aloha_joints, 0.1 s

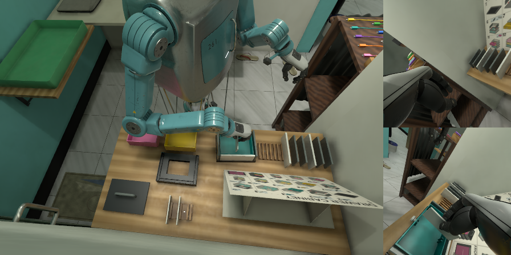R joints -7 26 -16 128 29 -71 -2, 329 -155 131, -6 8 -100, 84 54 0, 0, tips 15 40 124, 21 54 125, 4 54 126. L joints 12 12 -35 132 -19 -106 41, 391 152 227, 8 7 -99, -96 -25 -9, 16, tips 15 -31 124, 21 -62 125, 4 -62 125. Torso joints 419. Base. Camera 420 -530 878, -32 36 -88, 81 58 -6
[0.212, 0.209, -0.607, 2.313, -0.339, -1.848, 0.719, 0.17, 0.015, -0.031, 0.124, 0.021, -0.062, 0.125, 0.004, -0.062, 0.125, -0.128, 0.448, -0.283, 2.226, 0.513, -1.246, -0.035, 0.00, 0.015, 0.040, 0.124, 0.021, 0.054, 0.125, 0.004, 0.054, 0.126, 0.419, 0.000, 0.000, 0.000]

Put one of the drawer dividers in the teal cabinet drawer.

[0.211, 0.209, -0.606, 2.313, -0.338, -1.847, 0.720, 0.17, 0.015, -0.031, 0.124, 0.021, -0.062, 0.125, 0.004, -0.063, 0.125, -0.132, 0.426, -0.309, 2.179, 0.484, -1.200, -0.049, 0.00, 0.017, 0.057, 0.118, 0.020, 0.044, 0.121, 0.005, 0.048, 0.123, 0.419, 0.000, 0.000, 0.000]
